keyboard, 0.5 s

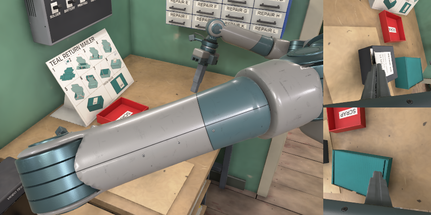R 146 659 1114, -27 93 -26, 64 37 67, 0. L -158 691 775, 21 65 73, 39 -74 54, 0. Base. Camera 794, 1 56 83, 100 -2 0

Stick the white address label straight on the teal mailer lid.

L> d9 r45 w12
